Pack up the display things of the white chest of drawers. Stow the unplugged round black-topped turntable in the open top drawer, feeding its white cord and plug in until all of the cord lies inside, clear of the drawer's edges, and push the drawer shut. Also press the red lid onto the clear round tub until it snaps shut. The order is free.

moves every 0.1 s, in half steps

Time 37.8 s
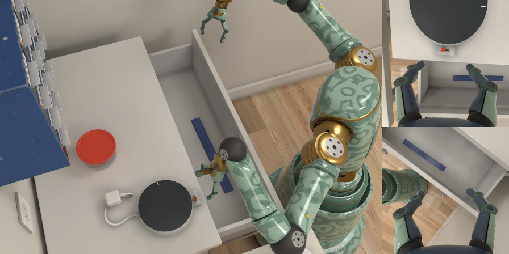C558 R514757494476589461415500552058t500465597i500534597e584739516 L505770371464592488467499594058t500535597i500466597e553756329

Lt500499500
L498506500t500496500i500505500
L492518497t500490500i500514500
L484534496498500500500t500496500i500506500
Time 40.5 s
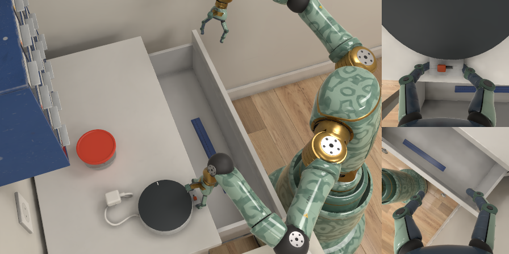C558 R514757494476589461415500552058t500465597i500534597e584739516 L498788370463592487468500595037t500525596i500477596e555758328

Lt500462479i500545464
Lt500463480
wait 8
L508496515500496498500
L513496532503490496500
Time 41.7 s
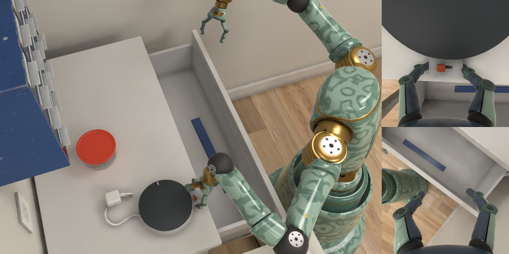C558 R514756494476589461415500552058t500465597i500534597e584739516 L498788370463592487467500594037t500525595i500477596e554758329

L517496549505484495500
L518496559503482492500
L517496565503480490500
L515496567505480491500
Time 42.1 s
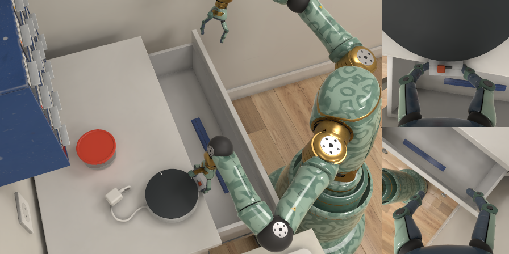C558 R514757494476589461415500552058t500465597i500534597e584739516 L502788383471595485454500589037t500525595i500477596e545756335

L513496567505480491500
L509496566505480493500
L507496566505480495500
L503496565502480498500
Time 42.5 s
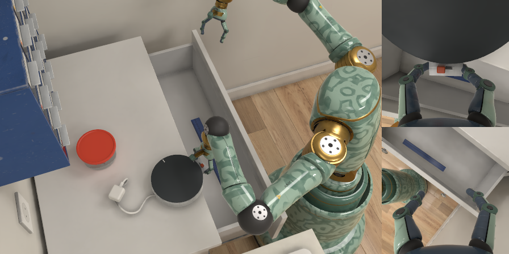C558 R514757494476589461415500552058t500465597i500534597e584739516 L503788397479597485441500581037t500525595i500477596e534755345

L499498564500480500500e457486558
L496498566500480500500
L494496566502480500500
L490496565502480500500
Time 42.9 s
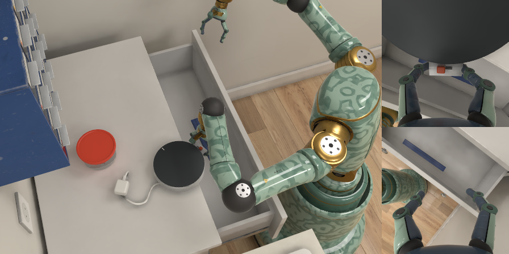C558 R514757494476589461415500552058t500465597i500534597e584739516 L502788411482597482430500571037t500525595i500477596e525753358

L487496563500480500500
L485498564500480500500e475490573
L481498564500480502500e481482574
L479496560500480502500e485486573
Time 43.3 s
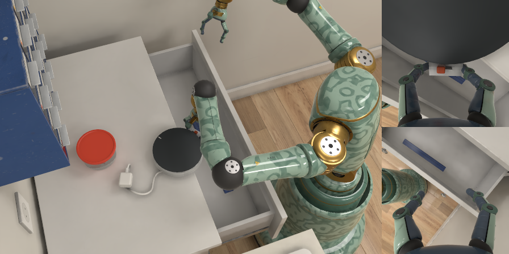C558 R514757495476589461415500552058t500465597i500534597e584739516 L498788425485597479419500559037t500525595i500477596e520750373

L483496550502484500500e492490557
L485498536502490500500e493502547
L491496517e496504528
L499498504e498502512
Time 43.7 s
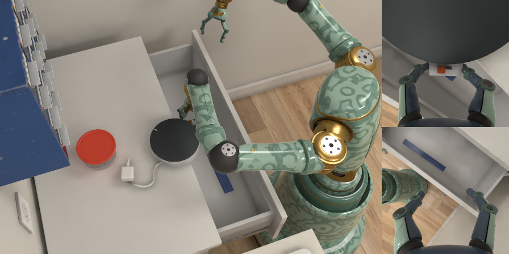C558 R514757495476589461415500552058t500465597i500534597e585739516 L494788433487597478415500552037t500525595i500477596e519749382

L502496500500500500500
hold
L502498498
Lt500471488i500540476
Lt500489498i500517496
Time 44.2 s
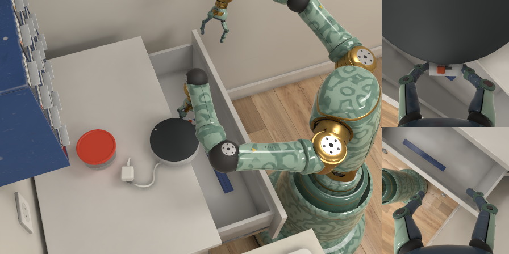C558 R514757495476589461415500552058t500465597i500534597e585739516 L495788433487597478414501552038t500525595i500476596e519749382

Lt500501500i500499500
Lt500503500i500497500
Lt500505500i500496500
Lt500509500i500491500
Lt500507501
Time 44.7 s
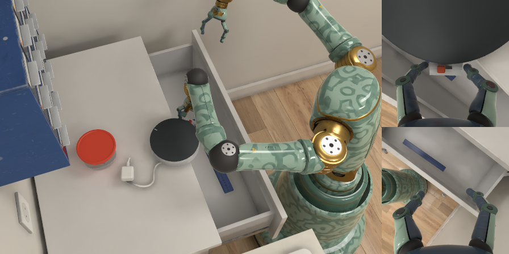C558 R514757495476589461415500552058t500465597i500534597e585739516 L495788433487597478415500552052t500533596i500469597e519749382

Lt500503501i500495500
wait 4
L502496500
L502484500
L504470501e503478507
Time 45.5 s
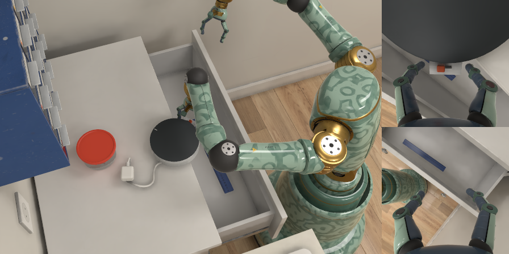C558 R514757495476589461415500552058t500465597i500534597e585739516 L494787434487597478415500552057t500534597i500466597e519749383

Re497498495 L504452501e507458509
R503500496 L502440498t500496500i500504500e511448508
R495504477e485508492 L491442480507500497500t500489499i500516499e510466487
R489506452 L478448456515500492500t500497500i500503500
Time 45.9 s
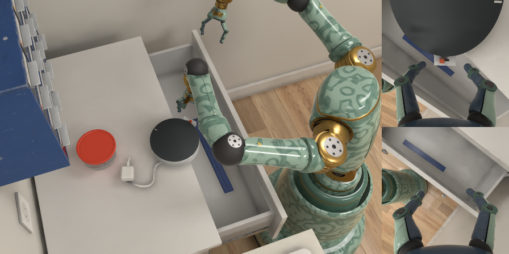C558 R514757493476589461415500552058t500465597i500534597e584739516 L494776432488597480415500552048t500530597i500471597e521739382

R480516426 L461470432522500487500t500487498i500519496
R473518405 L451484418527500484500t500503500i500495500
R471522397 L450492412529500482500
R473522397e454498453 L450492412529500484500
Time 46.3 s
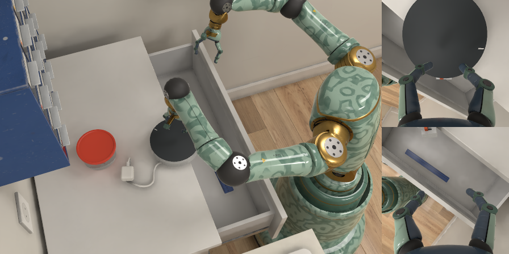C558 R508761474476589461415500552058t500465597i500534597e577740510 L484771416499600499415500552040t500527596i500475596e523742368

R473522397 L450492412529500484500
R473520397 L452492416527500484500
R473522397 L461494432522500487500
R474520403 L473494452516500490500
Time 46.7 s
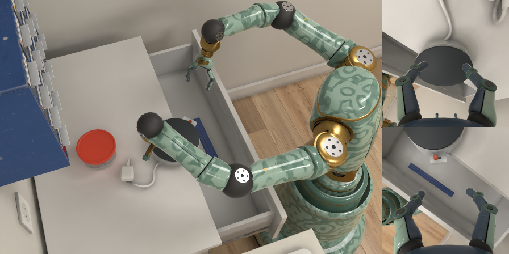C558 R501766451476589461415500552058t500465597i500534597e567740497 L474770399511598519414499552048t500530596i500471597e524745363

R479516420 L487494476
R486512443
R496504471
R501500492
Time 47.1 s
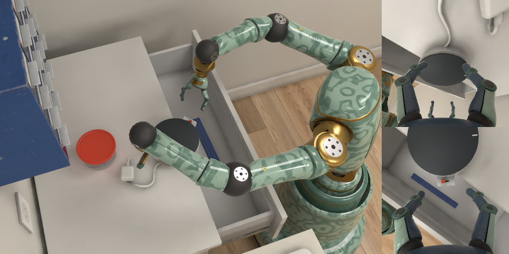C558 R498769438476589461415500552058t500465597i500534597e562741488 L472770396513597522414500552048t500530596i500471597e524745365

hold
L504498501
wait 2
R506498501
R508496503e502494500
R506496503
